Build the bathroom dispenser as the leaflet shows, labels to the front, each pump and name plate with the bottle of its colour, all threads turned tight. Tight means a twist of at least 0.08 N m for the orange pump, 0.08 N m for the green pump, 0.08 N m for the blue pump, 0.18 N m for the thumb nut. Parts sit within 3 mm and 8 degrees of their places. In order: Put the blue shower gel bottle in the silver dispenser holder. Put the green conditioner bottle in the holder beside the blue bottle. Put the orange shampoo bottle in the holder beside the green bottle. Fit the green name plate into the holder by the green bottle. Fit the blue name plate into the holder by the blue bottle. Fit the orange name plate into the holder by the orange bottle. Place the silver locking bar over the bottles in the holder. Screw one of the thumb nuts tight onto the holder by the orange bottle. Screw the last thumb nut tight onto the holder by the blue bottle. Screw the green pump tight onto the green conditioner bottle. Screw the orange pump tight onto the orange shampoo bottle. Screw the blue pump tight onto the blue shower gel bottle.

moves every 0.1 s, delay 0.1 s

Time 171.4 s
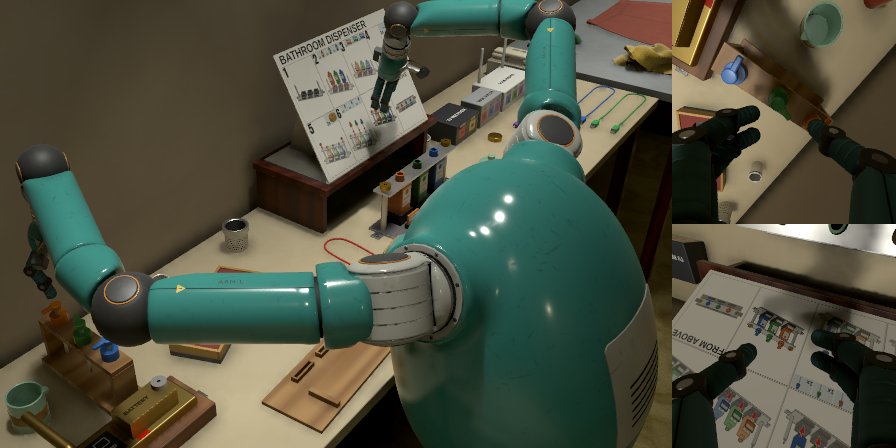C533 R529671660492590543467538413050t500466646i512533647m488533647e604613609 L393691499499600502400498505044t500531646i512470647m488470647e438649439

R482493484508460484500e497496499 L500511500
R483493484508460484500e497496499
R484494485508461484500
R485494486508461484500
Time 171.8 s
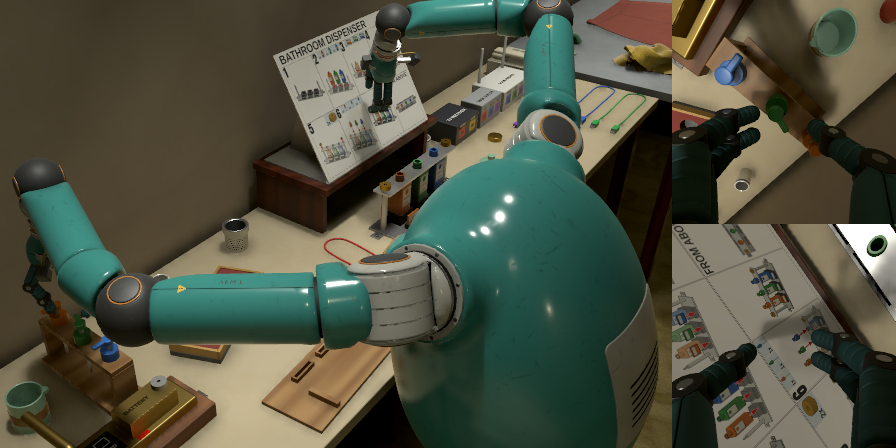C533 R521668653485587547531549419050t500466646i512533647m488533647e603611608 L393696498500600500400500498044t500531646i512470647m488470647e438651441

R486495486508461483500
R487495486509460483500
R487496486510460484500
R488496486510460484500e500496498 L500500500
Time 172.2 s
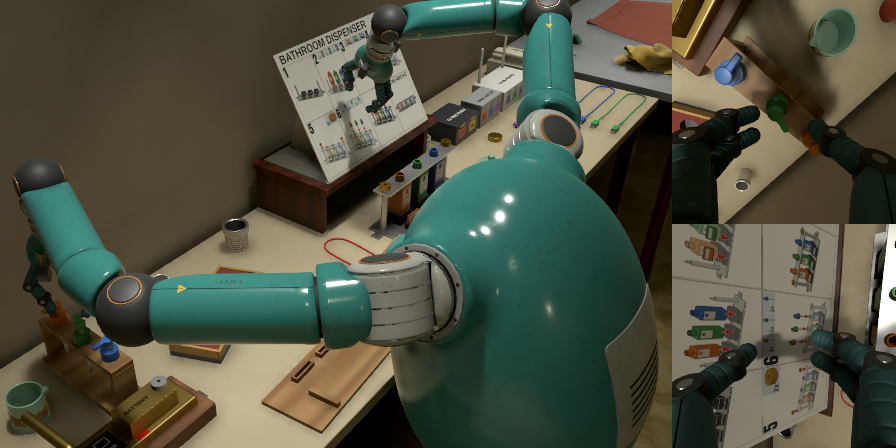C533 R516666647479585548576545453050t500466646i512533647m488533647e602610608 L393696498500600500400500498044t500531646i512470647m488470647e438651441

R489496487510460484500e501496498
R489496487511461484500e502498499
R490497488512462485500e501498499
R491497489512462486500
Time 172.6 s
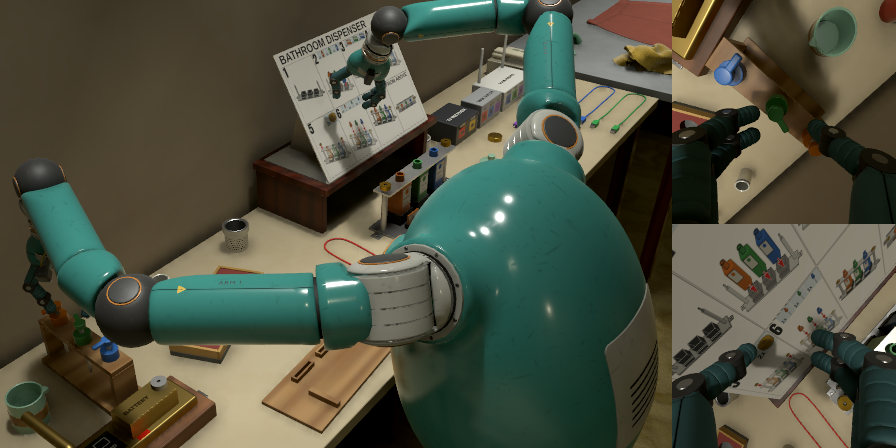C533 R510664640470583546595524520050t500466646i512533647m488533647e602609607 L392696498500600500400500498044t500531646i512470647m488470647e438651441

R492497490510469489500
R493497491507478492500
R495499494504487495500
R498500498
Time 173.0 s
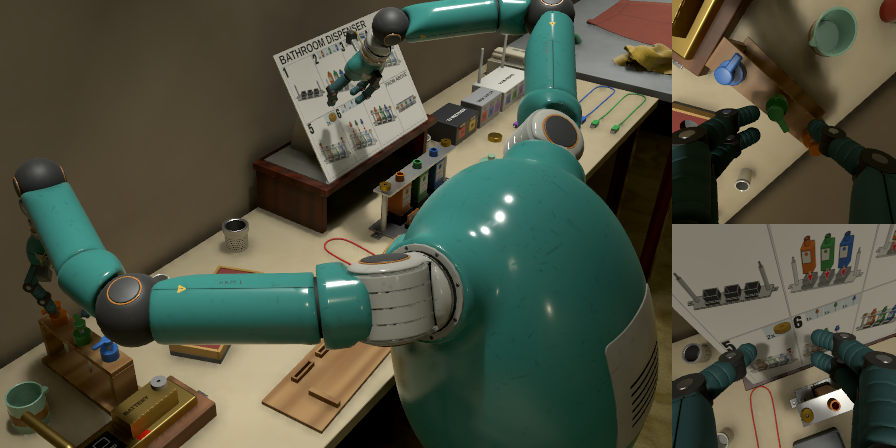C533 R506662636463582544578502563050t500466646i512533647m488533647e603609607 L393696498500600500400500499044t500531646i512470647m488470647e438651441

hold
hold
L503509501
L505518503
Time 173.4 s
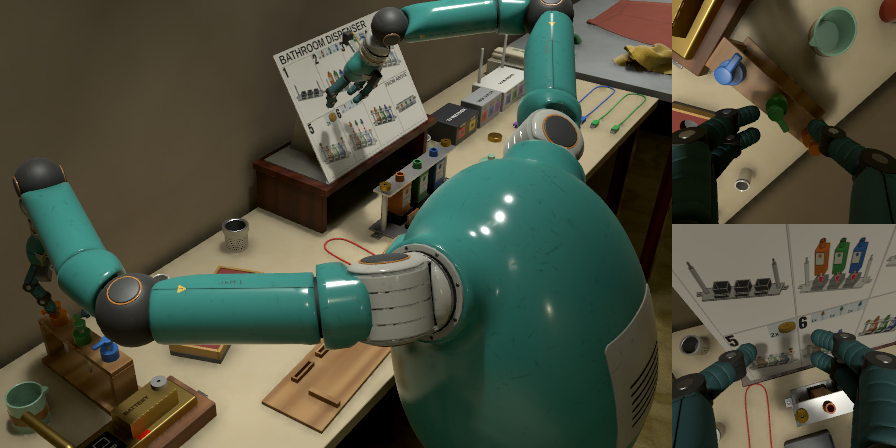C533 R506662635462582543575500566050t500466646i512533647m488533647e602608607 L393696498500600500400500499044t500531646i512470647m488470647e438651441

L504520503501499500500
L502518501
L501516500
L501516500
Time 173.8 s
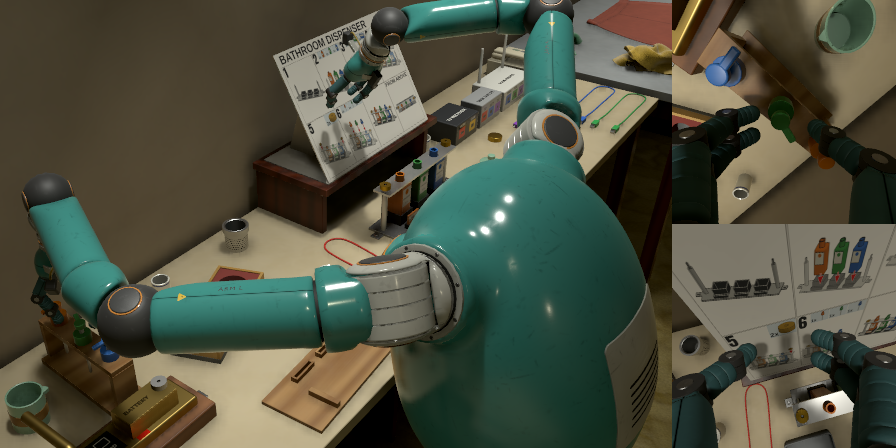C533 R506662635463582543575500566050t500466646i512533647m488533647e603609607 L394703500500600501400500498044t500531646i512470647m488470647e439655439

L500515500
L500514500t500495500i500504500m500504500
L500509500t500488500i500512500m500512500
Lt500488500i500512500m500512500
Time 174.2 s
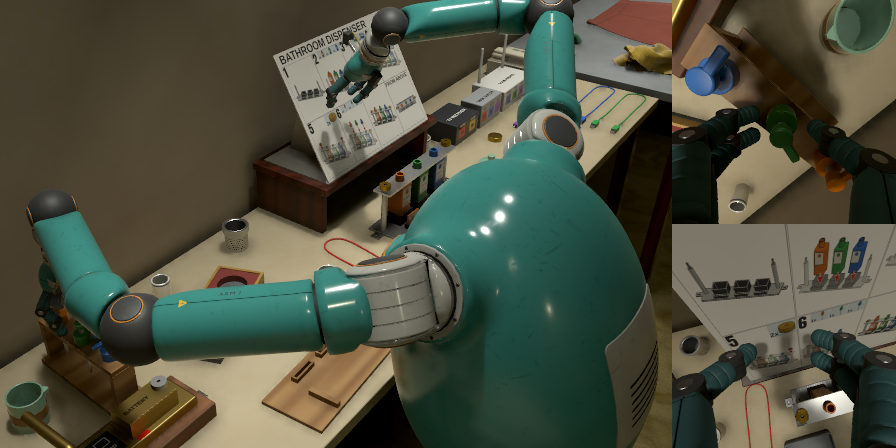C533 R506662635462582543575500566050t500466646i512533647m488533647e603609607 L394710499500600501400500498042t500530646i512471647m488471647e439658439

Lt500497499i500503499m500503499
Lt500494498i500505499m500505499
Lt500490496i500507498m500507498
L500498500t500489497i500508498m500508498
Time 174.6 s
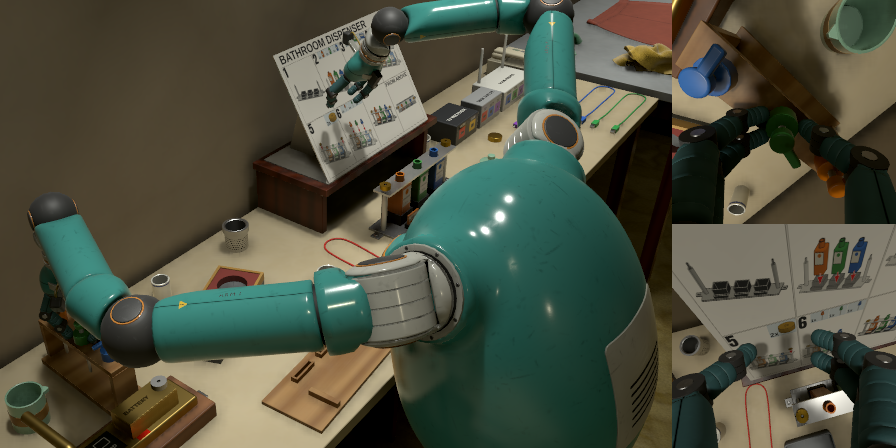C533 R506662635462582543575500566050t500466646i512533647m488533647e603608607 L394711500500600501400500498025t500521645i512479646m488479646e439658439

L500488500t500490497i500509498
L500477500m500508498
L500469500
L500467500
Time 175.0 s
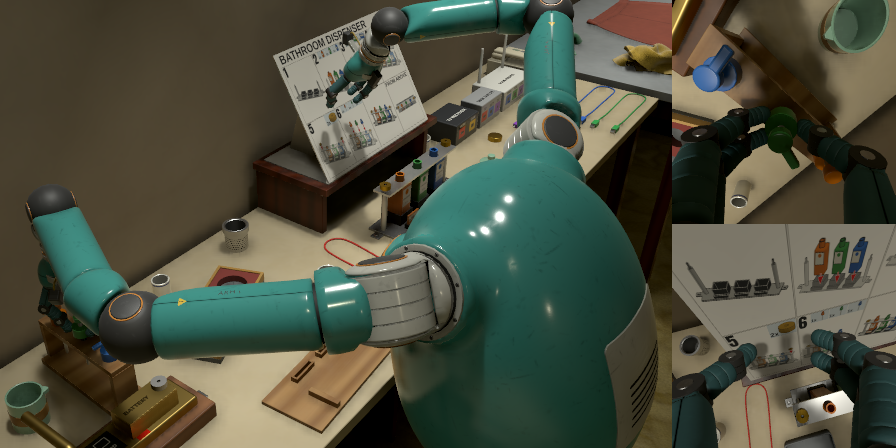C533 R506662635463582543575500566050t500466646i512533647m488533647e603609607 L394706500500600501400500498022t500519645i512480647m488481646e439656439

L500465500
L500464500
L502460499
L507457497e500470496
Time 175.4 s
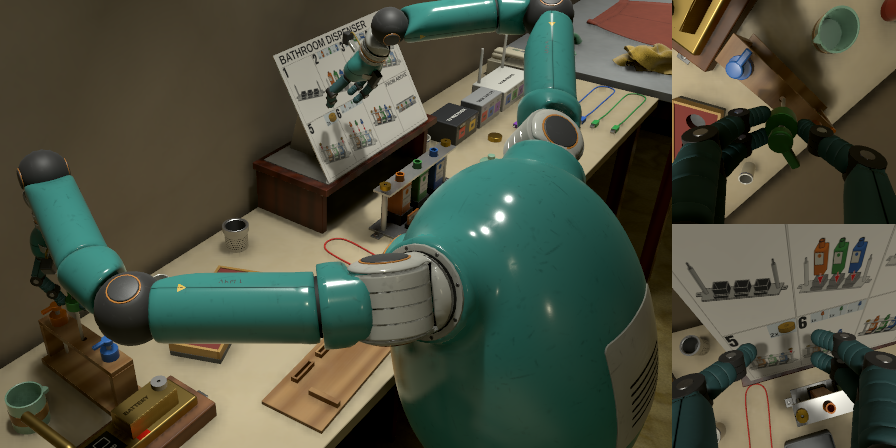C533 R506662635463582543575500566050t500466646i512533647m488533647e602609607 L394691500500600501400500498022t500519645i512480647m488481646e438649440

L518462492e501465483
L530471487499499500500e504468470
L544486481500497499500e506478459
L555498479500494499500e508489455
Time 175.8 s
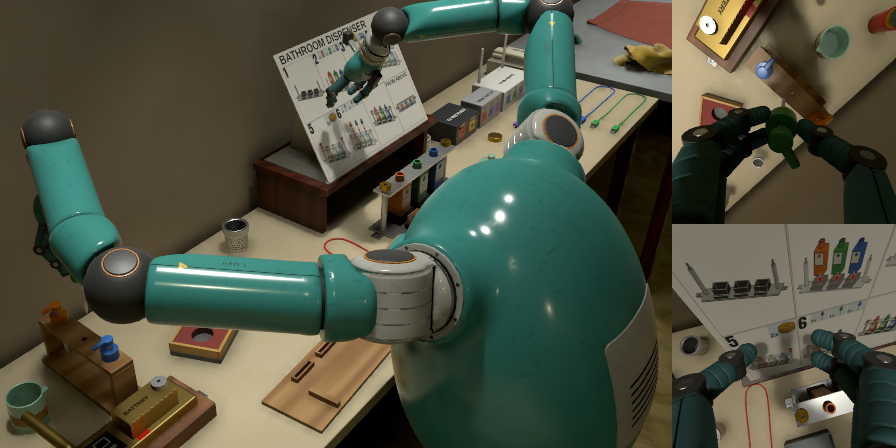C533 R506662635462582543575500566050t500466646i512533647m488533647e602608607 L402674496499600501400499497022t500519645i512480647m488481646e439635433

L561509481500490499500
L561515487500485499500
L556517499500478499500
L548516512499472500500
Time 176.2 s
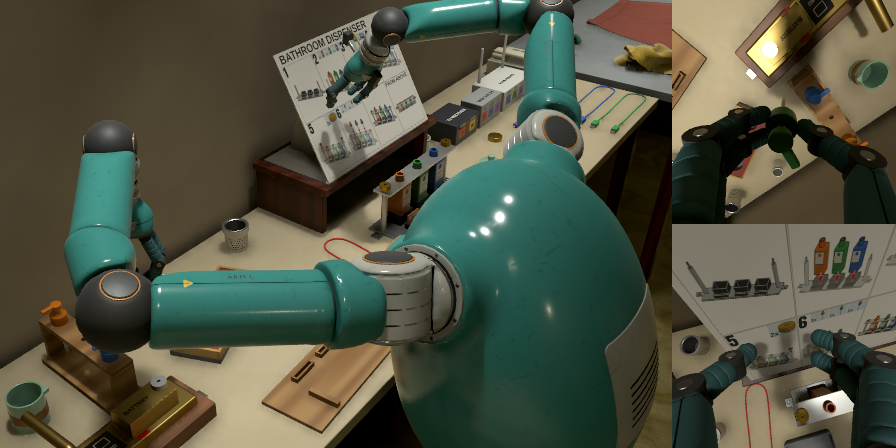C533 R506662635462582543575500566050t500466646i512533647m488533647e603609607 L427676489499600501402499483022t500519645i512480647m488481646e443632416

L535511527499469500500
L522503541500469499500
L509495552500470499500
L500489559500473500500
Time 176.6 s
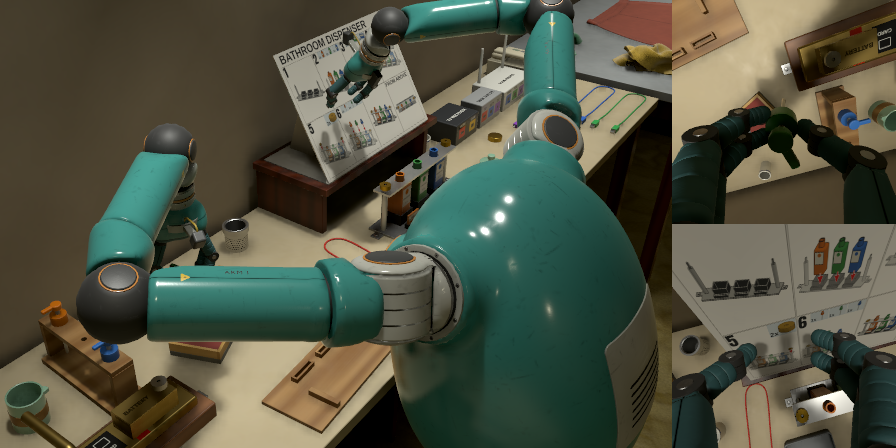C533 R506662635463582543575500566050t500466646i512533647m488533647e603609607 L442681499499600499418499442022t500519645i512480647m488481646e440634426

L494485561500479500500e502489561
L490484557500485500500e508480555
L490486545501492501500
L492491531501497501500
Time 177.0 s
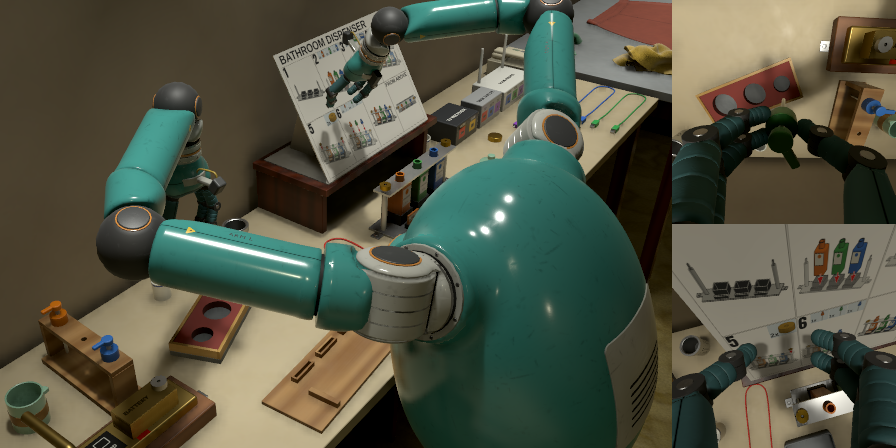C533 R506662635462582543575500566050t500466646i512533647m488533647e603608607 L441675525500600498441498419022t500519645i512480647m488481646e440630452

L495495515
L498497505
hold
hold
